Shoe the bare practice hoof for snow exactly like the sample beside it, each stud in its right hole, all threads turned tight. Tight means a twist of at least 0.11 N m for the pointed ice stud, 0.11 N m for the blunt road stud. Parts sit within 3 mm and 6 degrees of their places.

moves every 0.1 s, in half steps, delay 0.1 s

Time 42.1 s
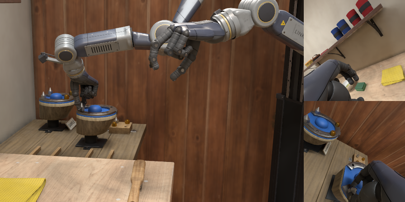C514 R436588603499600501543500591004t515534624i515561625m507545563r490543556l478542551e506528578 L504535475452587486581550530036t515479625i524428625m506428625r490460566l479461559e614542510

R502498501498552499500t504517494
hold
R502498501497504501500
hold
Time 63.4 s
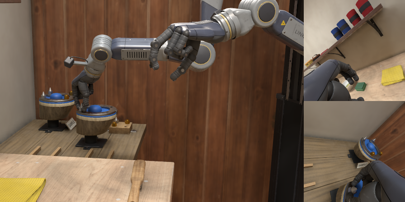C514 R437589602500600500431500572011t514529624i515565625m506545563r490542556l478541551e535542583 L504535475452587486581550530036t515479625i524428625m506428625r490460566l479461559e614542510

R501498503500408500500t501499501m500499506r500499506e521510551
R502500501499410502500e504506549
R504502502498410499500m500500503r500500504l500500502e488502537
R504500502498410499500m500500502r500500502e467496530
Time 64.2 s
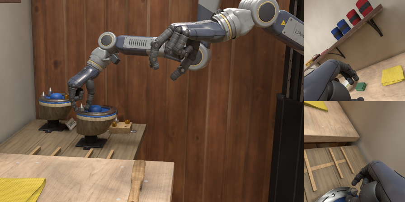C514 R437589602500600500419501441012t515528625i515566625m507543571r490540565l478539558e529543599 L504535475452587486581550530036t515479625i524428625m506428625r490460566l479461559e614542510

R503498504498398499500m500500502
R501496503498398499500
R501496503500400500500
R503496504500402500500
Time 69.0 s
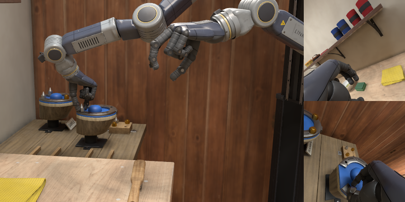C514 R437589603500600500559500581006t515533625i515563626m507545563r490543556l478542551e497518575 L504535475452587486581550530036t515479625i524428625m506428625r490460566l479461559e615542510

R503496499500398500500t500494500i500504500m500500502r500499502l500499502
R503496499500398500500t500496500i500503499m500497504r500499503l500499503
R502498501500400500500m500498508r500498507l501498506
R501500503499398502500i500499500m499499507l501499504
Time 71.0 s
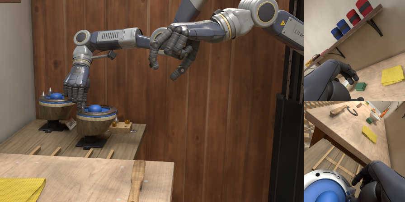C514 R437589602500600500498500400013t515527624i515567626m506543574r490540566l478539560e506531607 L504535475452587486581550530036t515479625i524428625m506428625r490460566l479461559e615542510

R505496503500440500500
hold
hold
hold
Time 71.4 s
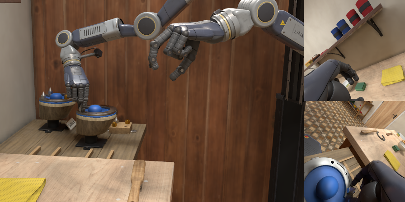C514 R437589603500600500542500409013t515527624i515567626m506543574r490540566l478539560e494520610 L504535475452587486581550530036t515479625i524428625m506428625r490460566l479461559e615542510

hold
R501500498500512500500t500504500i500496500
R499500497500522500500t500505500i500495500
R501500498500518500500t500505500i500494500
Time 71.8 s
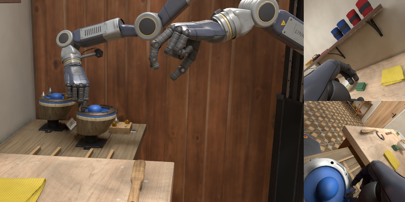C514 R437589603500600500538500408012t515528624i515566626m506543574r490540566l478539560e495521610 L504535475452587486581550530036t515479625i524428625m506428625r490460566l479461559e615542510

R504500500500512500500t500505500i501494500
R504500500500518500500t500499500i501494500
R503500499500530500500t500504499i500496499
R504500497500560500500t501512496i501489496m500500498r500500498l501501498
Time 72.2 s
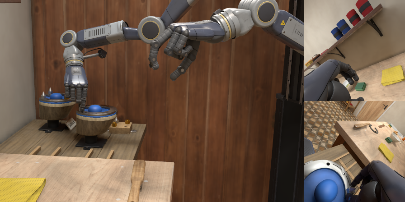C514 R437589603500600500525500403006t515531625i516561626m506544574r490540566l478539560e498525609 L504535475452587486581550530036t515479625i524428625m506428625r490460566l479461559e615542510

R503500499500592500500t503520494i503483493m500500497r500500497
R503500499500604500500t503522492i503482492m500500497l501501497
R504500497500606500500t504522492i503481492m500500497r500500497
R504498497500608500500m500500497r500500497l501500498
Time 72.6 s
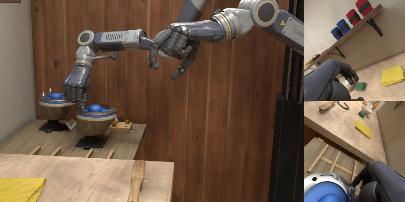C514 R437589603501600500465500406004t514532624i516559625m506544571r490540564l479540557e514536603 L504535475452587486581550530036t515479625i524428625m506428625r490460566l479461559e615542510

R504498497501606503500t505521493m500500497l500500498
R503498495501600503500m500500497r500500497l500500498
R503498495499596502500e563512474
R503498495500592500500m500500497r500501497l500501498e543506468
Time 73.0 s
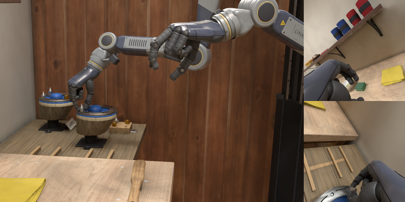C514 R437589603500600500409500460004t513533624i516559625m506544568r490540561l479540555e534544597 L504535475452587486581550530036t515479625i524428625m506428625r490460566l479461559e614542510

R503498495500590500500e524500467
R500498496502588501500m500500497r500501498l500501498e508496459
R501498494502588501500
R501498494500590500500
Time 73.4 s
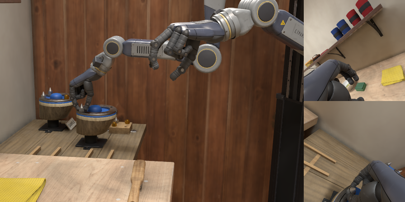C514 R437589603500600500404500527004t514533624i516559625m506544565r490541558l478541552e540544589 L504535475452587486581550530036t515479625i524428625m506428625r490460566l479461559e614542510

R501498494500596500500t506520493m500501499r500501499l500501499
R501498494501604498500
R501498494501606498500
R498498495501606498500e401440438
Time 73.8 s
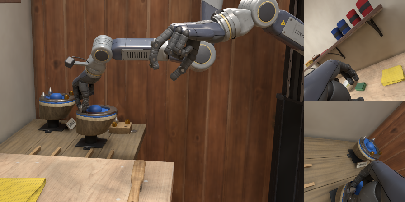C514 R437589603500600499447500585004t514533624i516559625m507545563r490542557l478542551e531540579 L504535475452587486581550530036t515479625i524428625m506428625r490460566l479461559e614542510

R498498495501606498500
R498498495500606500500
R498498495500600500500
R499500497498594499500
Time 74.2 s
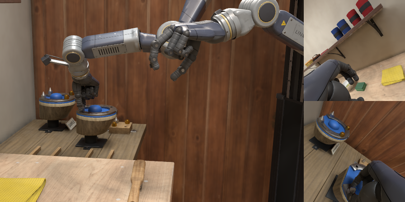C514 R437589603499600500525500597004t514533624i516560625m507545563r490542556l478542551e508526570 L504535475452587486581550530036t515479625i524428625m506428625r490460566l479461559e614542510

R499496497498570499500
R499496497498532499500
hold
hold
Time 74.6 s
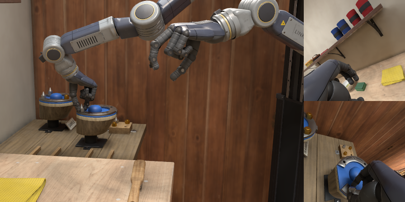C514 R437589603500600500569500573004t515534624i515560625m507545563r490542556l478542551e493515577 L504535475452587486581550530036t515479625i524428625m506428625r490460566l479461559e615542510

R498496499500492500500t503515495i502485495r500501499
R496496498500482500500t501505499i501495499r500501500
R498496499500450500500t499499500i500501500r500499500
R499496497500418500500t499498500i500502500r500499500
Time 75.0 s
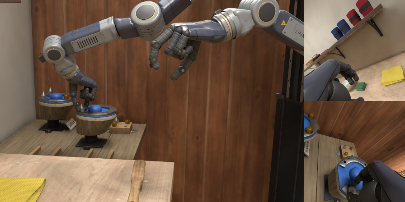C514 R437589603500600500565500576004t516534624i515561626m507545563r490543556l478542551e494516576 L504535475452587486581550530036t515479625i524428625m506428625r490460566l479461559e615542510

R499494497500402500500t500496500i500502500e604570468
R501496498500398500500t500495500i500502499
R503496499499398502500i500502499m500498503r500499502l501498503
R503498499500398500500m500499503r500499506l500499503
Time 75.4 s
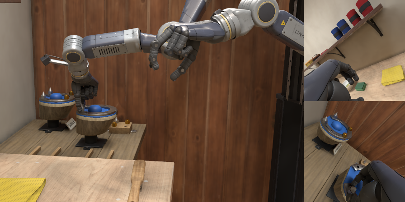C514 R437589602500600500502500600010t515530624i515565626m507545563r490542556l478542551e515531570 L504535475452587486581550530036t515479625i524428625m506428625r490460566l479461559e614542510

R500498500500398500500m500499507r500499505l500499504
R500498500500400500500m500501505l500499502
R502498501499402502500i500499500m500500504r500500502l501498504
R503498504499402502500i500499500m500500502r500500502l501499504
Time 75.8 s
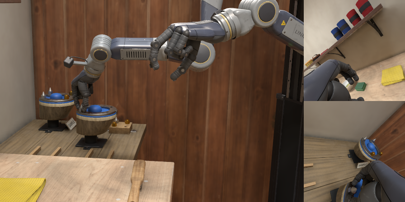C514 R437589602501600500431500572013t515528624i515567625m507544569r490540561l478540555e534541581 L504535475452587486581550530036t515479625i524428625m506428625r490460566l479461559e614542510

R503498504500406500500m500500502e522512554
R502500501500410500500m500500502r500500502l500500502e502506548
R502502501498412499500m500500502r500500502e485502537
R504502502498410499500m499500502e467498533
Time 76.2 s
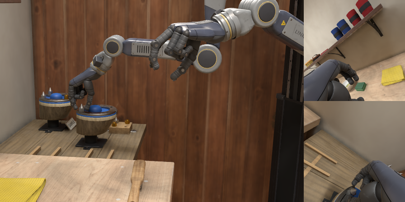C514 R437588602500600501400500508012t515528624i515567625m507544572r490540564l479539559e540544592 L504535475452587486581550530036t515479625i524428625m506428625r490460566l479461559e614542510

R503500504498406499500m499500502r500500502
R503500504498402499500
R501498503500400500500m500500501
R501498503500398500500
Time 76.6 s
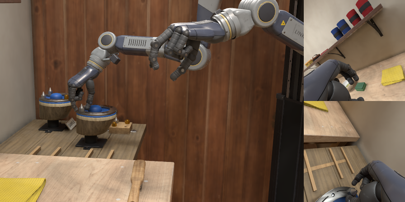C514 R437589602501600500419501441012t515528624i515567625m506543574r490540566l479539560e529543598 L504535475452587486581550530036t515479625i524428625m506428625r490460566l479461559e614542510

R501496503498398499500
R501496503500398500500
R504498502499400502500
R504498502500402500500t499500500
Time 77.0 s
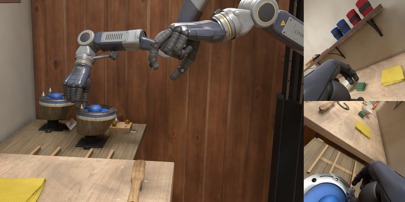C514 R437589602500600500484500401013t516527624i515567625m506543574r490540566l479539560e509534606 L504535475452587486581550530036t515479625i524428625m506428625r490460566l479461559e614542510

R504496502500416500500
R504496502500454500500
R505498498500486500500
R505500498
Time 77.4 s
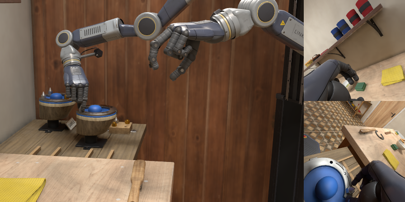C514 R437589603500600500541500409013t515527624i515567625m506543574r490540566l479539560e494520611 L504535475452587486581550530036t515479625i524428625m506428625r490460566l479461559e615542510

hold
hold
R503498499500502500500t500505500i500495500
R503500499500504500500
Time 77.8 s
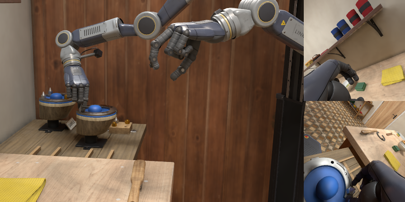C514 R437589603500600500542500409013t515527624i515567625m506543574r490540566l479539560e494520610 L504535475452587486581550530036t515479625i524428625m506428625r490460566l479461559e615542510

R503500499500504500500t500505500i500495500
R503498499500506500500t500505500i500495500
R503498499500516500500t500499500i501495500
R503500499500530500500t501507498i501493498r500500499
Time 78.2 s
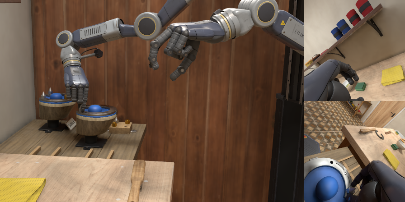C514 R437589603500600500539500408006t515532625i515562626m506543574r490540566l479539560e494521610 L504535475452587486581550530036t515479625i524428625m506428625r490460566l479461559e614542510

R503500499500558500500t502521492i503480492m500500497r500500497l500500498
R503500499500582500500t505534485i506469484l501500497
R503498499499590502500t505537482i507467481m500500497r500500497
R504498497499592502500t506537482i507466481m500500497r500500497l501501497
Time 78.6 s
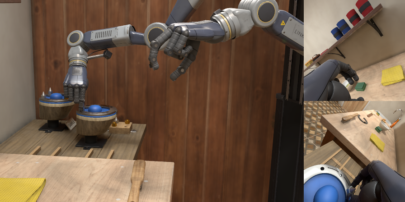C514 R437589603500600500498500400003t514533624i516559625m506544572r491540564l479539558e505531607 L504535475452587486581550530036t515479625i524428625m506428625r490460566l479461559e615542510

R504498497500594500500m500500497
R504498497500594500500m500500497r499500497l500500498
R502498496502594501500m500500497r499500497l500500498
R502498496502592501500
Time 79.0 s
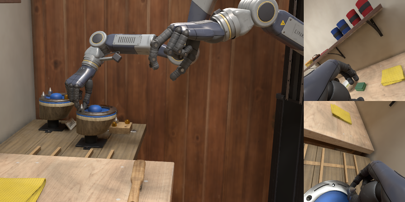C514 R437589603500600500433500426003t513533624i516558625m506544569r490540561l479540555e524541600 L504535475452587486581550530036t515479625i524428625m506428625r490460566l479461559e614542510

R502498496500588500500t508537482m500500497r500501497l500501498
R503498495500584500500
R503498495500580500500m500500497l500501498
R503498495500580500500
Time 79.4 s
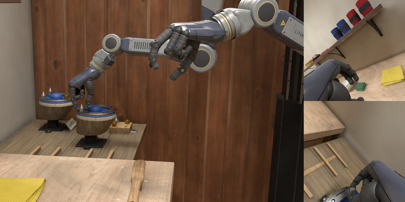C514 R437589603500600500401500485003t513534624i516559625m506544565r490541558l478541552e538545596 L504535475452587486581550530036t515479625i524428625m506428625r490460566l479461559e614542510

R503498495502582501500t510536482m500501498r500501499l500501499
R501498494502582501500
R500498496500578500500
R502496496501570498500t513536482r500502499
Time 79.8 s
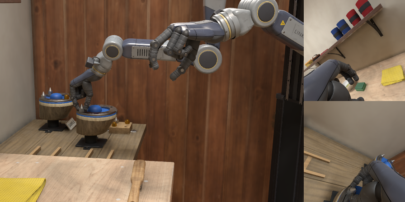C514 R437589603500600499411500546003t510534624i517559625m506545563r490542556l478542551e539545595 L504535475452587486581550530036t515479625i524428625m506428625r490460566l479461559e614542510

R502496496503564499500
R502496496503556499500
R502496496501550498500t517536482
R502496496501546498500
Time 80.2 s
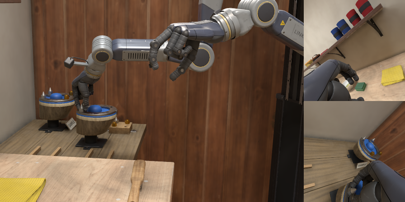C514 R436589603499600500443499582002t507535623i517558625m506545563r490543556l478542551e532543590 L504535475452587486581550530036t515479625i524428625m506428625r490460566l479461559e614542510

R502496496501540498500t520536482e461482471
R502496496499536497500
R503496495499528497500t521537481i505468482
hold
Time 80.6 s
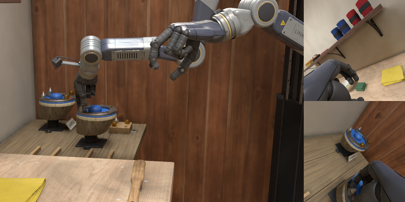C514 R436589603499600500471500596001t506535623i518558625m506545563r490543556l478542551e524540585 L504535475452587486581550530036t515479625i524428625m506428625r490460566l479461559e615542510

R505496496501504498500t524537481i505468482
hold
hold
Rt515522493i502481492
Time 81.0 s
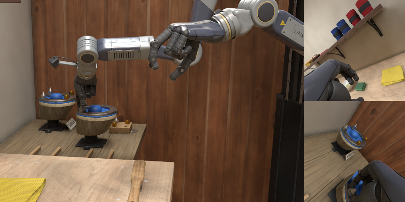C514 R436589603499600500476500597001t505535623i518558625m506545563r490543556l478542551e522539584 L504535475452587486581550530036t515479625i524428625m506428625r490460566l479461559e615542510

Rt502502500i500498500
Rt500498500i499501500
Rt499496500i498502500
Rt500496500i499502499
